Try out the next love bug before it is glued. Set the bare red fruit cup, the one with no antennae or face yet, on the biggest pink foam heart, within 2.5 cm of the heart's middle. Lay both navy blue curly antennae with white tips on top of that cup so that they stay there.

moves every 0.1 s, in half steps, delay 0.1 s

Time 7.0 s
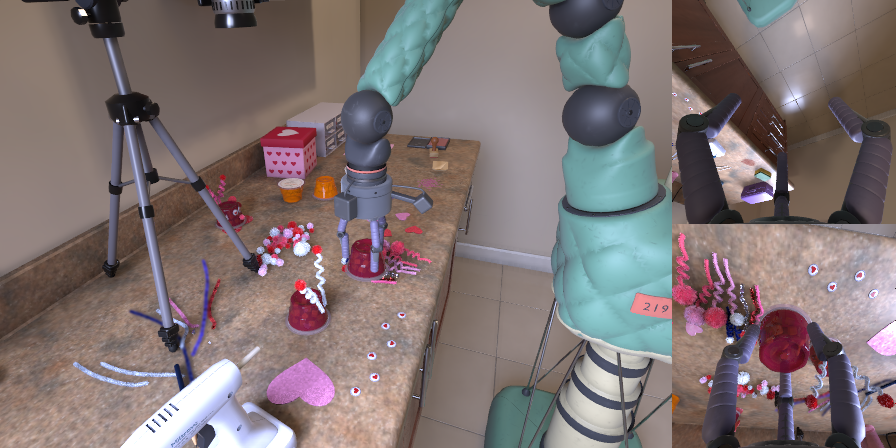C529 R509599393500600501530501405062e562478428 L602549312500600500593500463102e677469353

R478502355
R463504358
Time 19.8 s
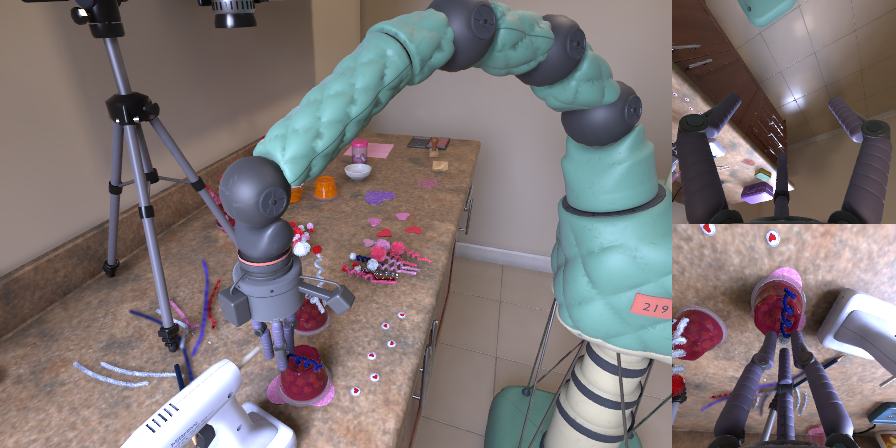C529 R476606346500600500529500404020e540510396 L602549312500600500593500463102e677469353

R497456503
R507442511
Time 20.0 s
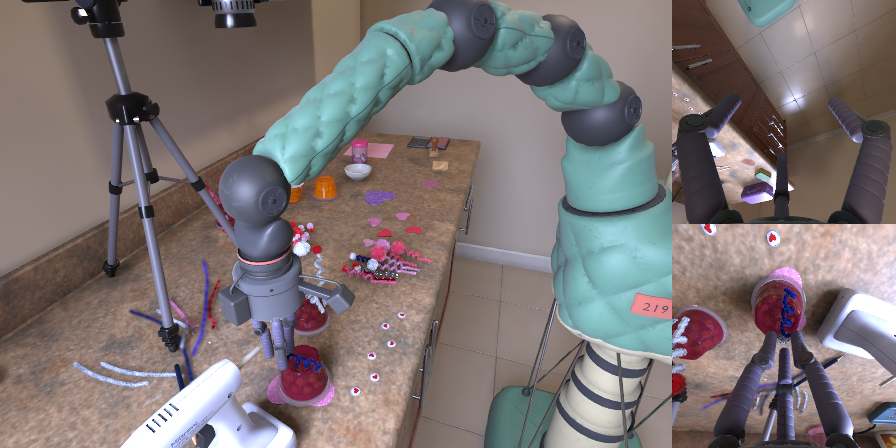C529 R476605346501600500529500404020e540510396 L601549311500600500593500463102e677469353

R526444519
R561462532
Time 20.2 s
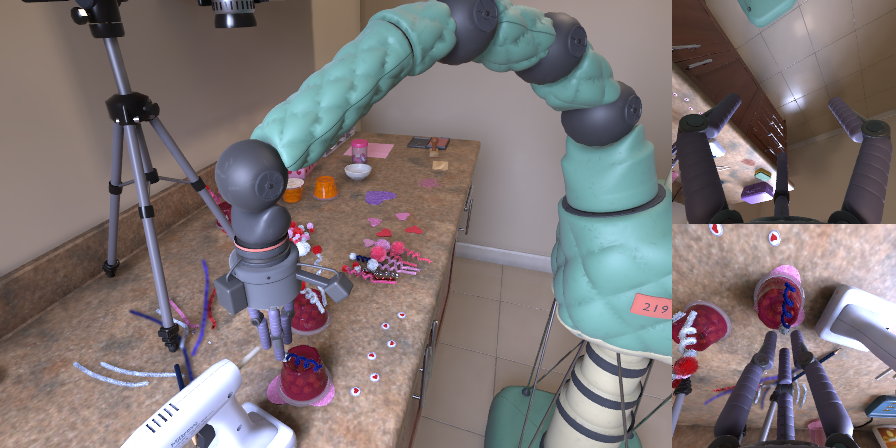C529 R477600347500600500529500404020e541506398 L601549311500600500593500463102e677469353

R589478545
R607492559502502501500
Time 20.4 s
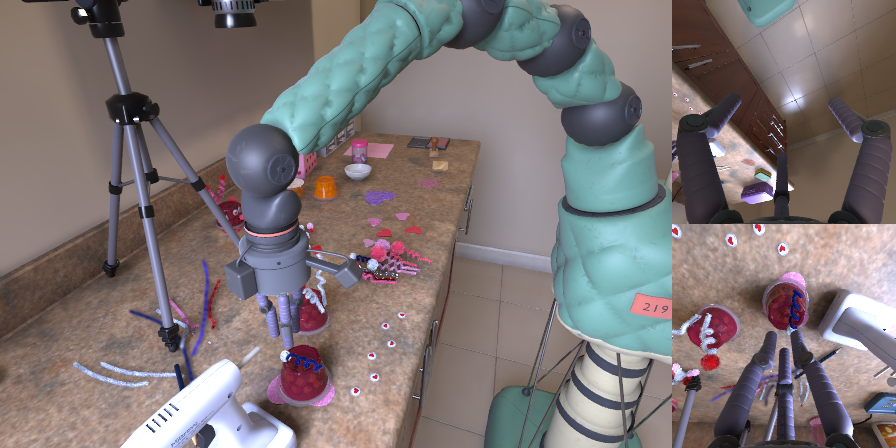C529 R482598350500600500529500404020e544500401 L602549312500600500593500463102e677469353

R611498575502506501500
R600504594500516500500
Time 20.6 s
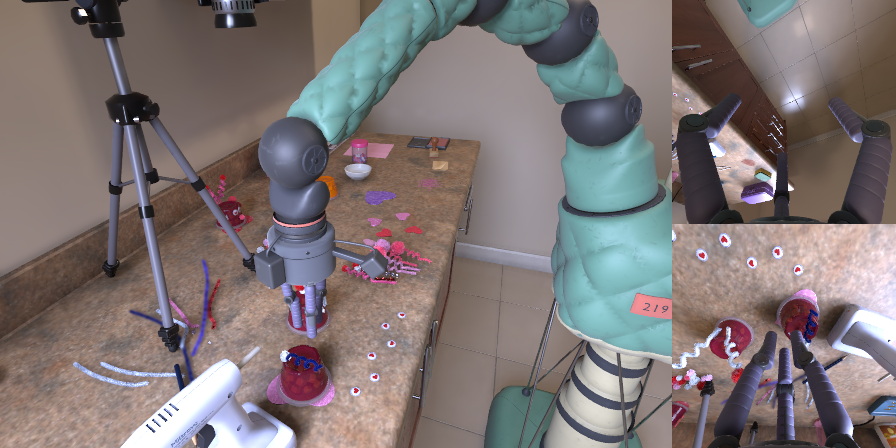C529 R488598353500600500528500404020e546497404 L602549312500600500593500463102e677469353

R586508613500528500500
R566512630500536500500
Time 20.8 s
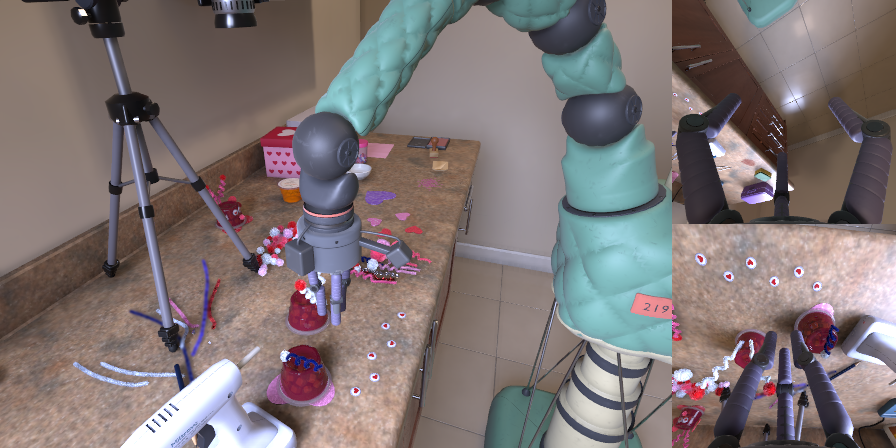C529 R498598363499600500522500403020e553488412 L602549311500600500593500463102e677469353

R550516641500536500500
R530518646500528500500
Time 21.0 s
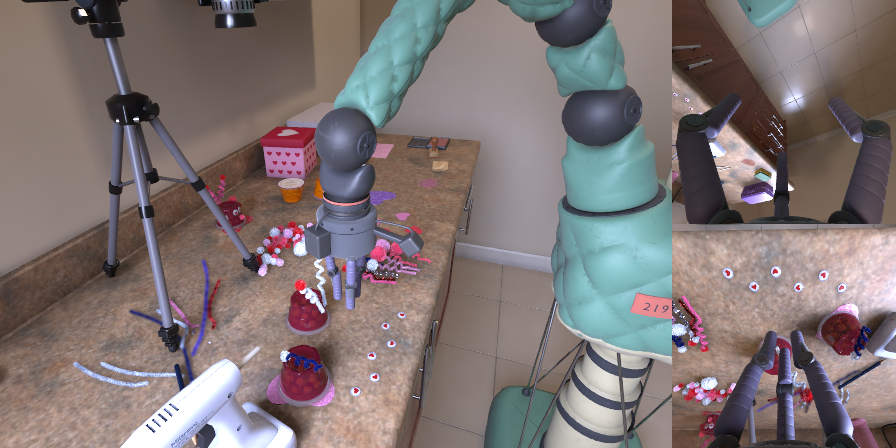C529 R501599371499600500514500401020e554486415 L602549312500600500593500463102e677469353

R514520649
R499522649
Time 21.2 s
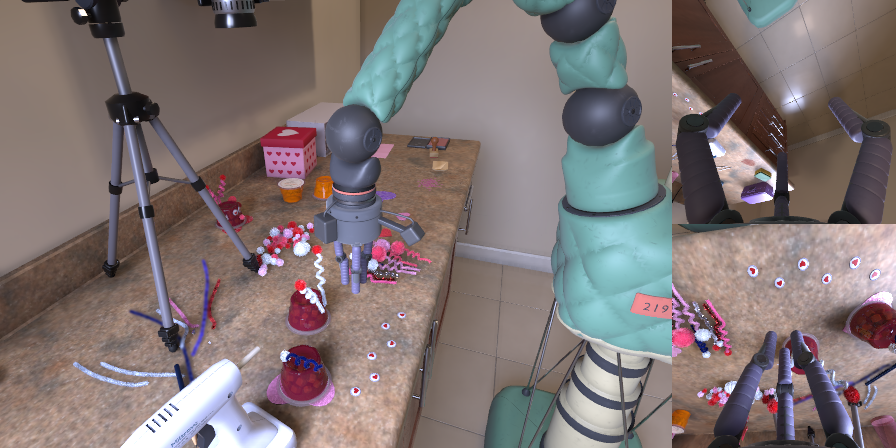C529 R503602385499600500506500400020e558482424 L602549312500600500593500463102e677469353

R491522648
R485522648
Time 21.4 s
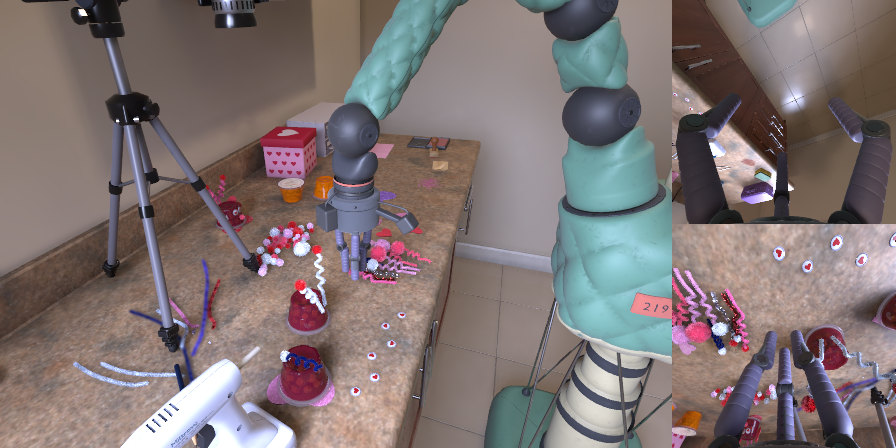C529 R503603394499600499505499400020e558482426 L602549312500600500593500463102e677469353

R483522648
R483520641
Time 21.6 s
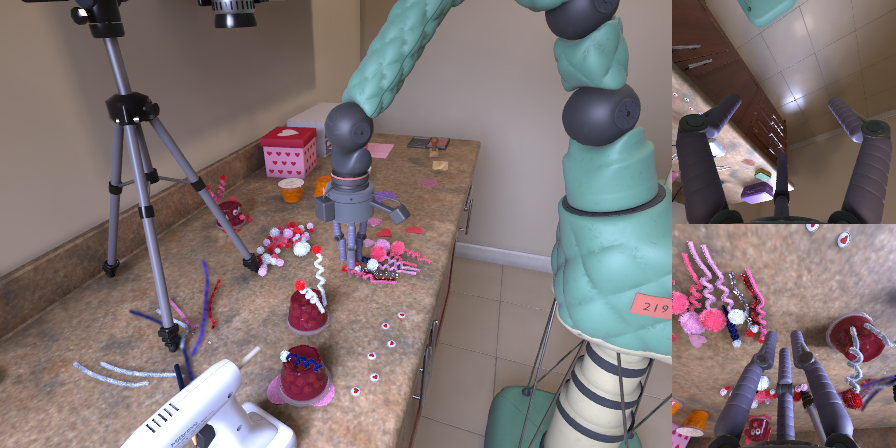C529 R501606408499600499505499400020e558482432 L602549312500600500593500463102e677469353

R484518631
R488514605
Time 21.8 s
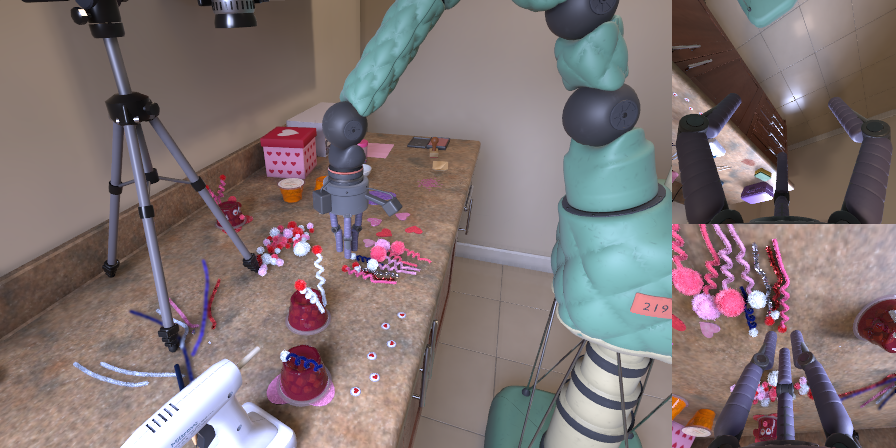C529 R500608419500600499505499400020e558482435 L602549312500600500593500463102e677469353

R491510577
R496506545
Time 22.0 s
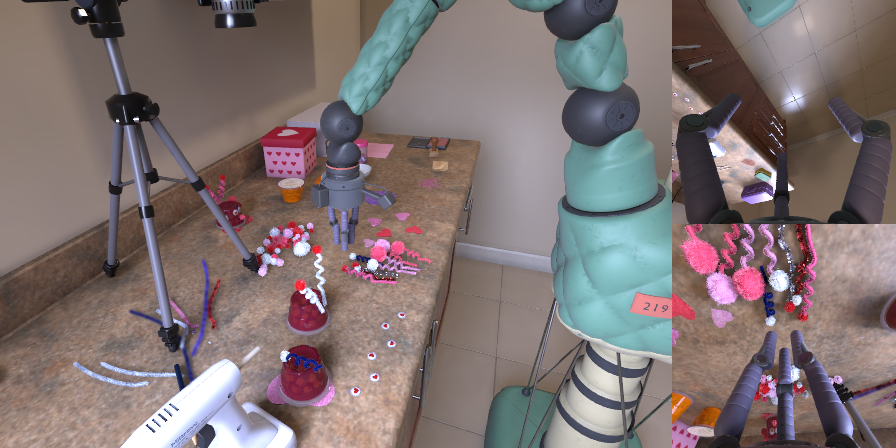C529 R499609426499600499505499400020e557483437 L602549312500600500593500463102e677469353

hold
hold
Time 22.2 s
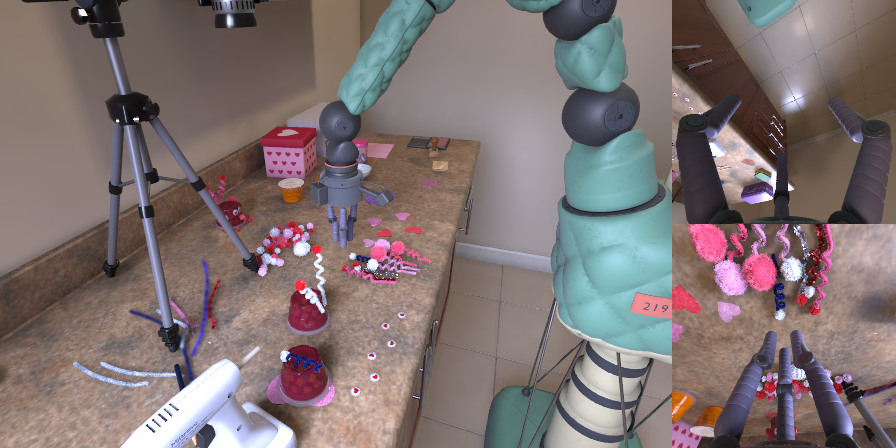C529 R498609428499600500505500400020e557483438 L602549312500600500593500463102e677469353

R503496505
hold
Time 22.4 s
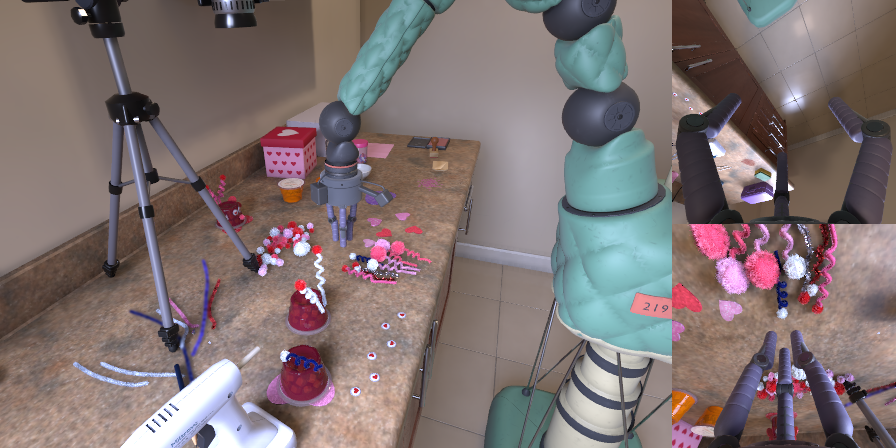C529 R498610428499600500505500400020e557483438 L602549311500600500593500463102e677469353

hold
R506518500
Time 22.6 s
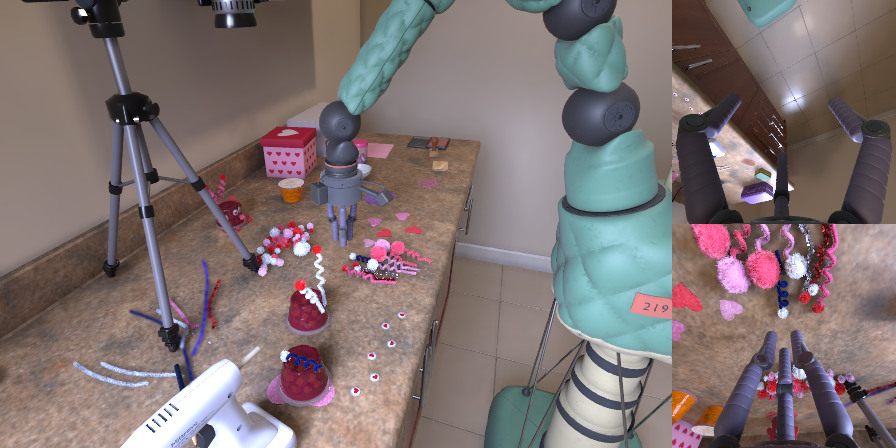C529 R498609429499600500505500400020e557483438 L602549312500600500593500463102e677469353

R509538497501500498500
R514550496
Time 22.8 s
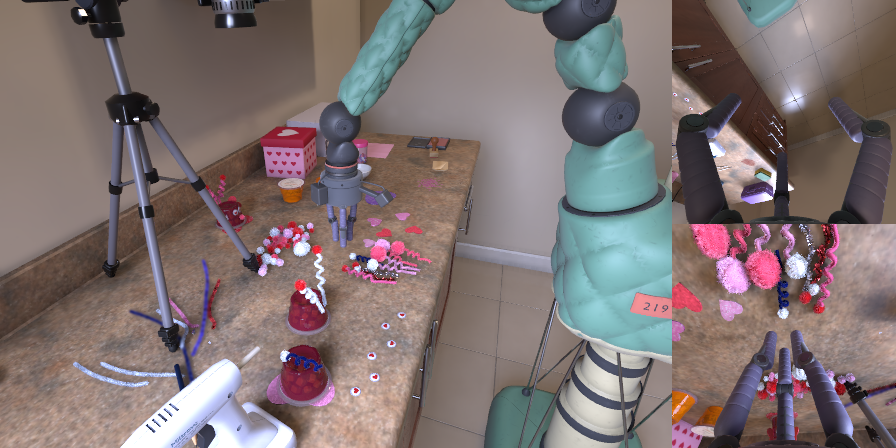C529 R499611429499600500505500400020e557483438 L602549312500600500593500463102e677469353

R514544494
R517530493
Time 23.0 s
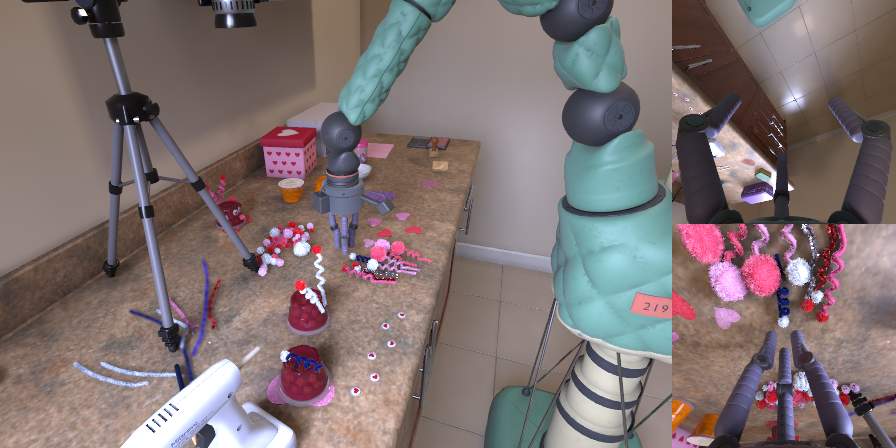C529 R500616428501600500505500400020e554487438 L601549312500600500593500463102e677469353

R517518493
R514508494
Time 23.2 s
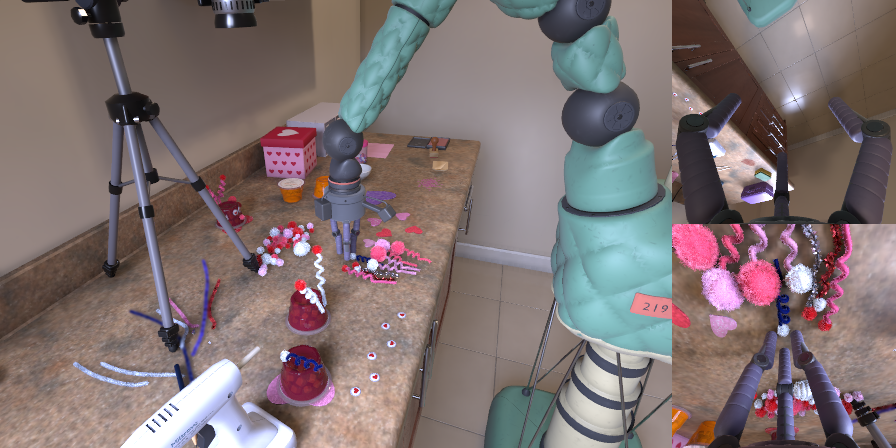C529 R501618427500600500505500400020e553488437 L601549312500600500593500463102e677469353

R509502499
hold
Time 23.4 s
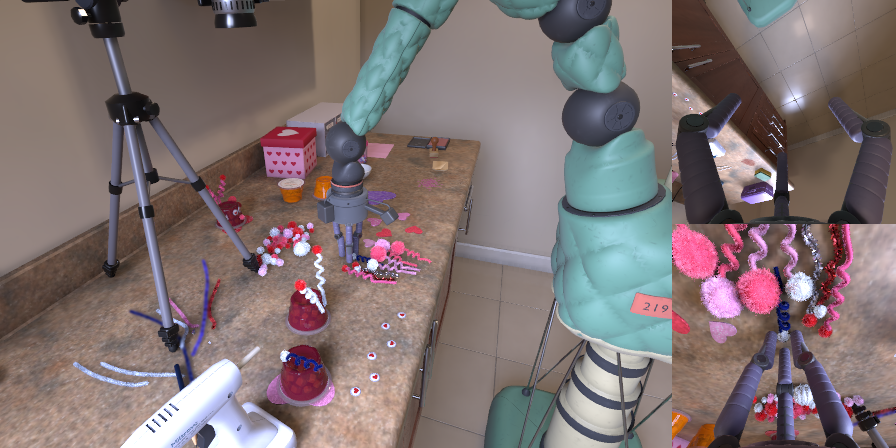C529 R501619427500600500505500400020e553488437 L602549312500600500593500463102e677469353

R504496501500500500496
R504496501
hold
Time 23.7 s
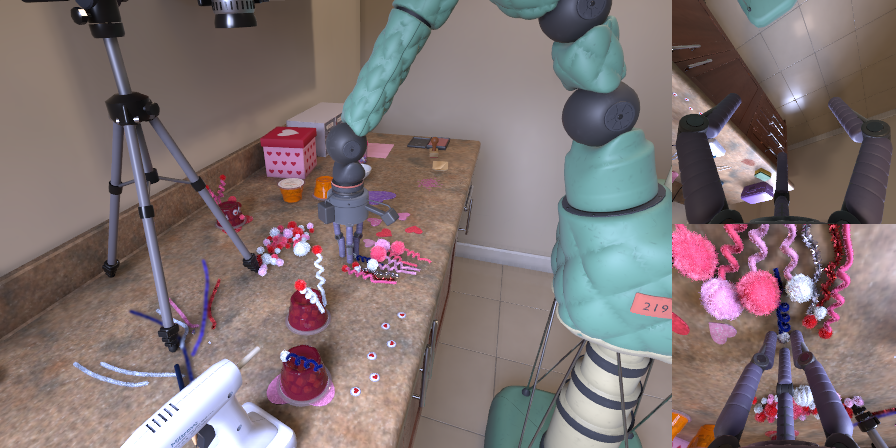C529 R502619427500600500505500400020e553488437 L602549312500600500593500463102e677469353

hold
R502496501500500500492
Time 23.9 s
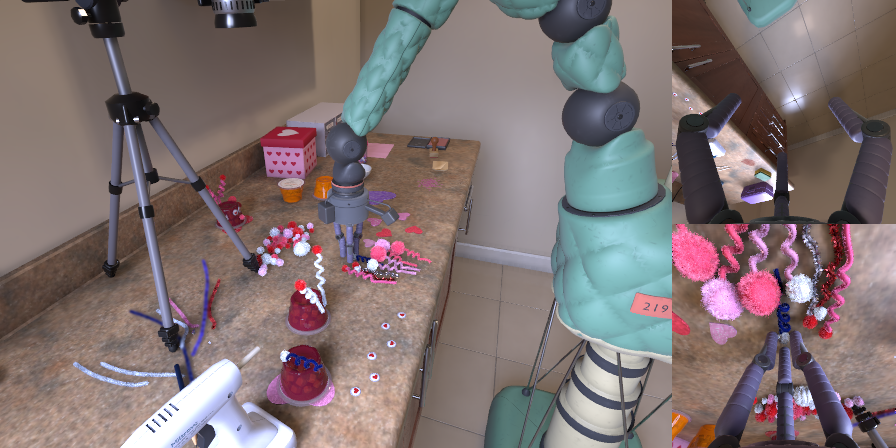C529 R502619427500600500505500400017e553488437 L602549312500600500593500463102e677469353

hold
hold
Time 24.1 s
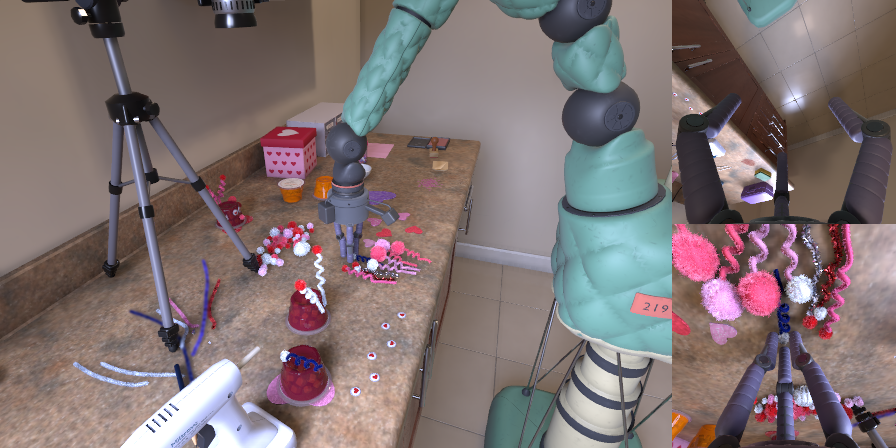C529 R502619427500600500505500400015e553488437 L602549312500600500593500463102e677469353

hold
hold
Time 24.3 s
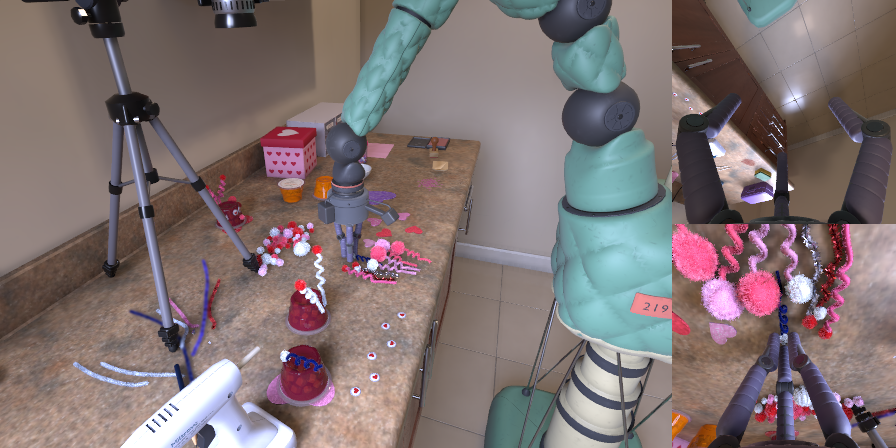C529 R502619427501600500505500400011e553488437 L602549312500600500593500463102e677469353

hold
R491496508
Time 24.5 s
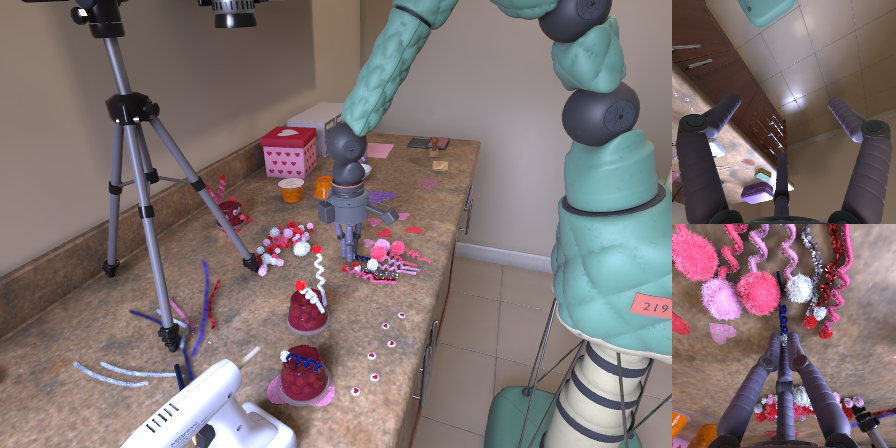C529 R502619427501600500505500400010e553488437 L602549312500600500593500463102e677469353

R479496512
R469494518
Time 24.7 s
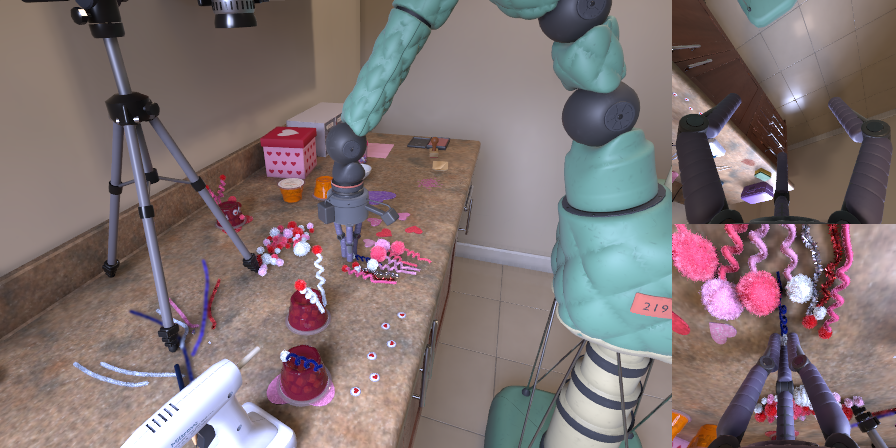C529 R501619427501600500505500400010e553488438 L602549312500600500593500463102e677469353

R467490519
R474474517
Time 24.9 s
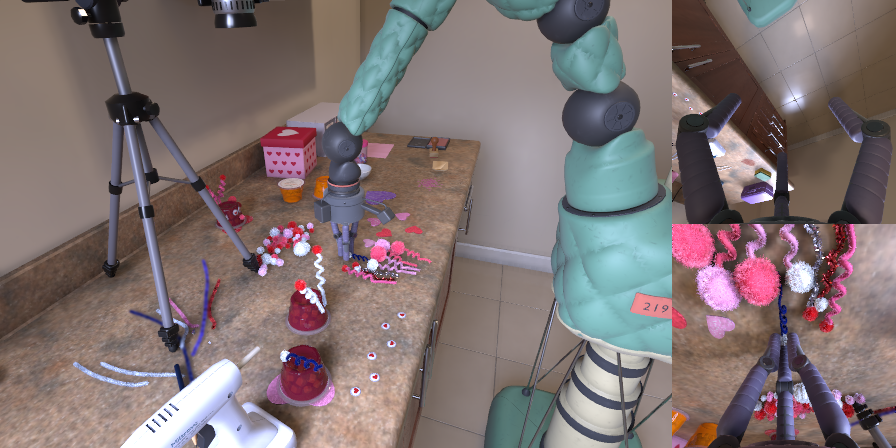C529 R498619429501600500505500400010e552489438 L602549312500600500593500463102e677469353

R479454512
R492434493
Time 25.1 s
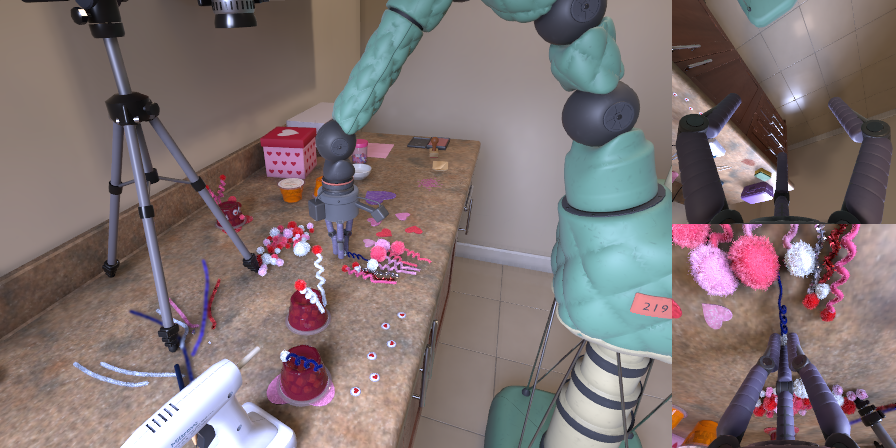C529 R496618430501600500505500400010e551489438 L601549312500600500593500463102e677469353

R505424472
R519428439
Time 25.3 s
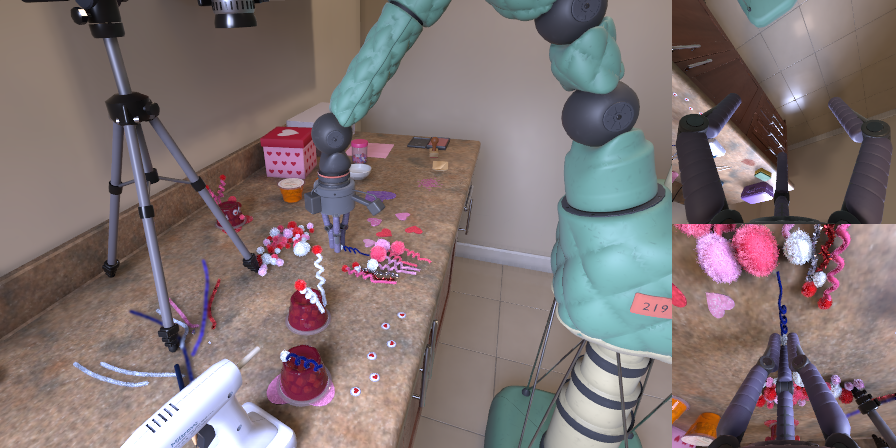C529 R495612429500600500505500400010e554485438 L602549312500600500593500463102e677469353

R528438410
R536452386
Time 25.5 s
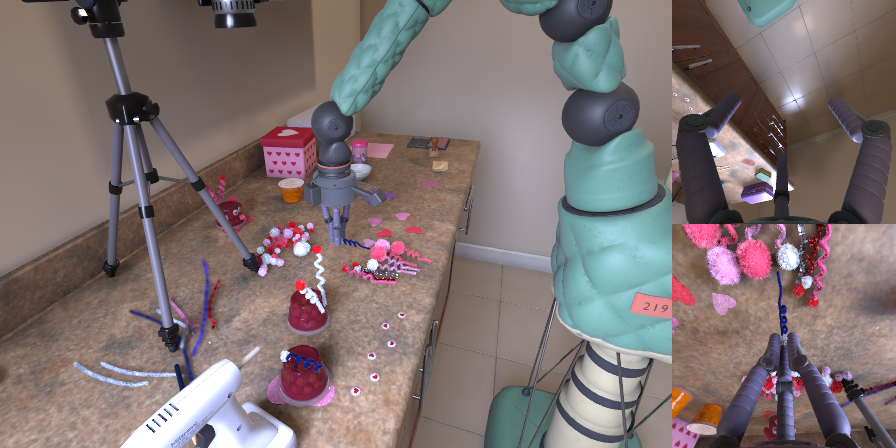C529 R496607425500600500505500400010e557482436 L602549312500600500593500463102e677469353

R539464370
R539474363
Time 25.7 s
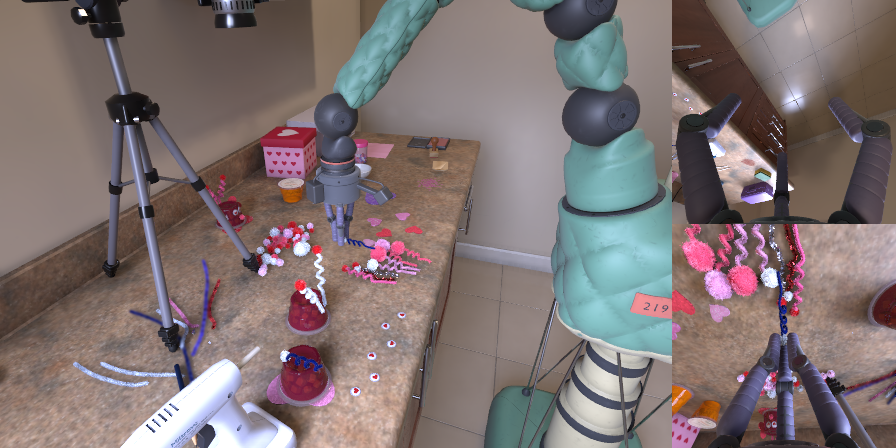C529 R499603415500600501505501400010e559481433 L602549311500600500593500463102e677469353

R534478360
R526482357
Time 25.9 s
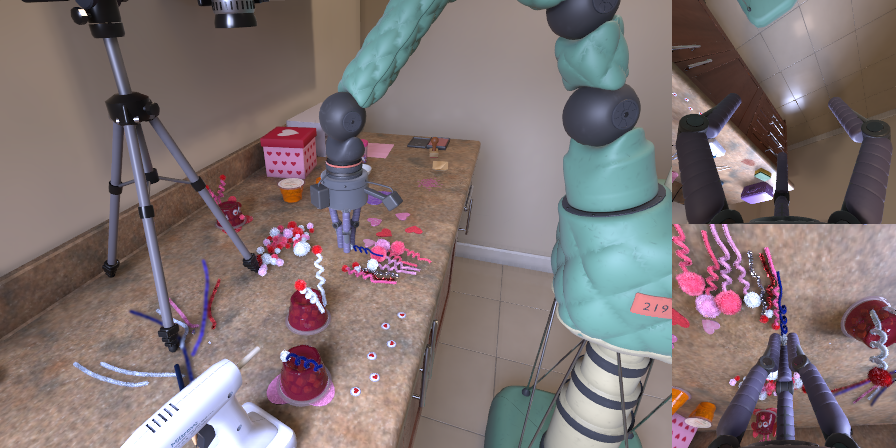C529 R501602407500600501505501400010e560480432 L602549311500600500593500463102e677469353

R514484356499502502500
R496488354497506501500
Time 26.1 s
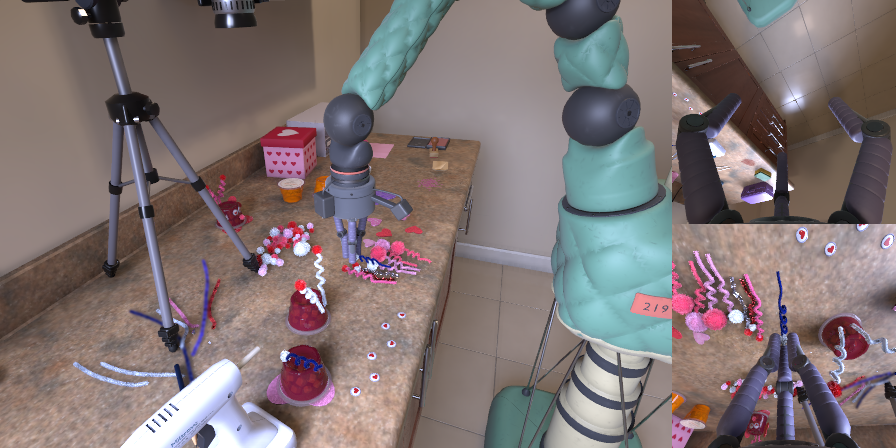C529 R503600393500600501505501400010e559481426 L602549312500600500593500463102e677469353

R480490355497508501500
R467492358497510501500
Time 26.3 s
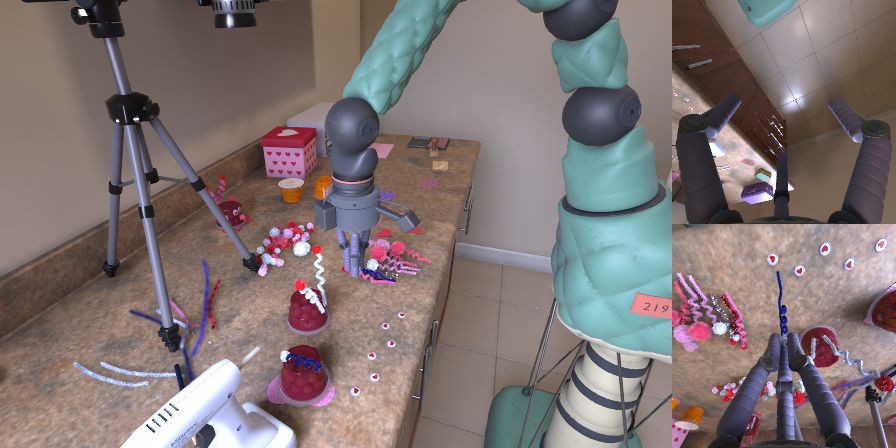C529 R503600385500600501504501400010e558482423 L602549312500600500593500463102e677469353

R458494361498512499500
R443496373500510500500
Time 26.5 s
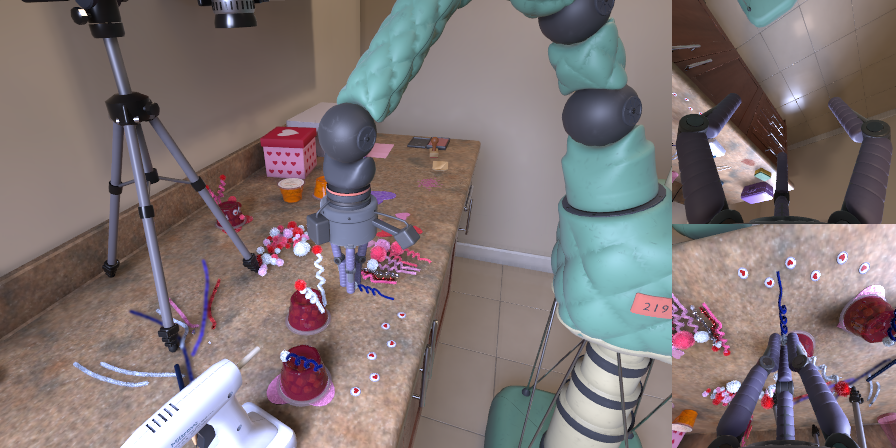C529 R500599371500600501501501400010e553487414 L602549311500600500593500463102e677469353

R430500390499510502500
R413502424
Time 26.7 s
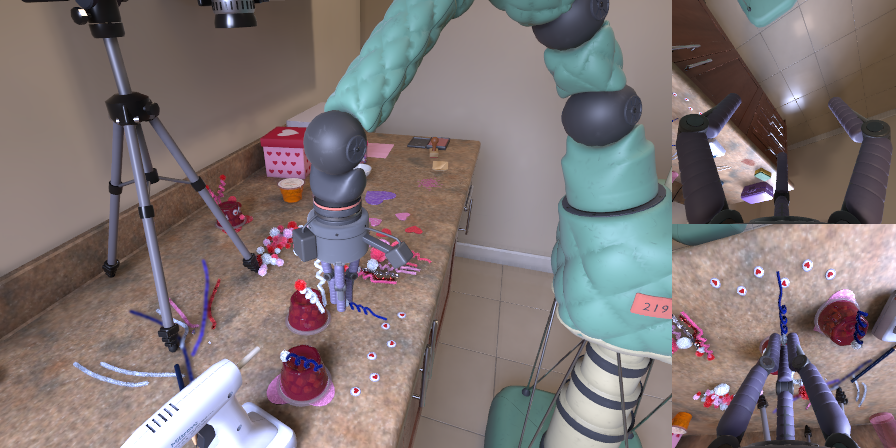C529 R495599361500600501498501400010e550492408 L602549311500600500593500463102e677469353

R404506457497504501500
R411506483 L503496503
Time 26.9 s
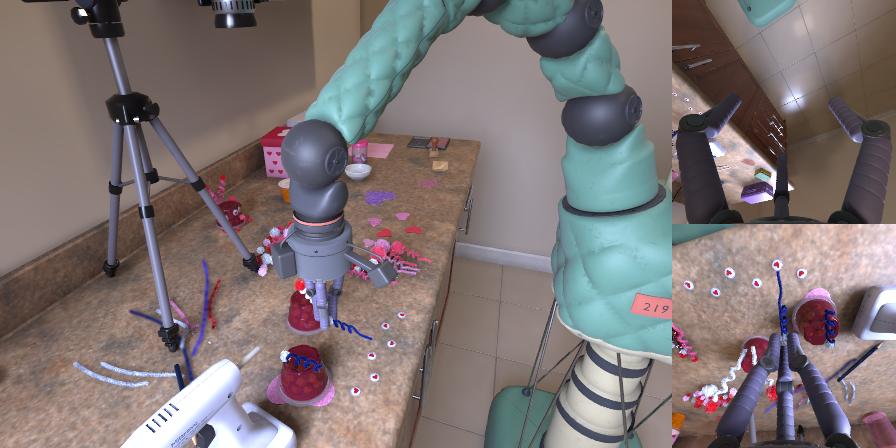C529 R488600354500600501496501400010e546498404 L602549311500600500593500463102e677469353

R428504496
R456502501
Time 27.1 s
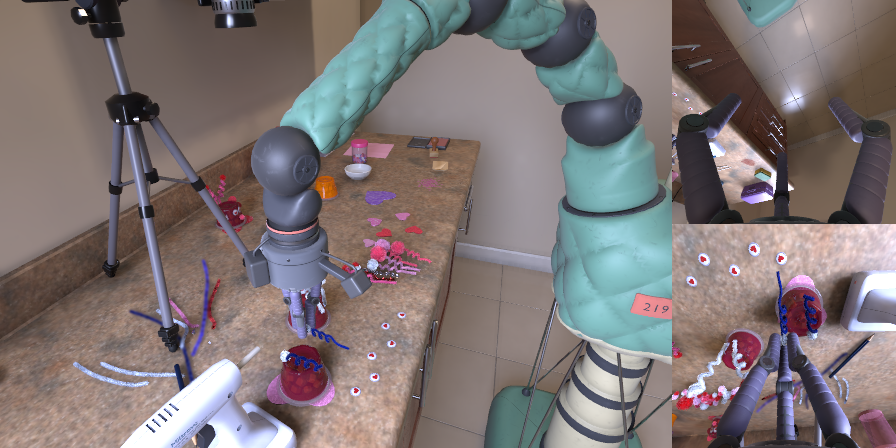C529 R482600353500600501495501400010e544500403 L601549311500600500593500463102e677469353

R479498502
hold
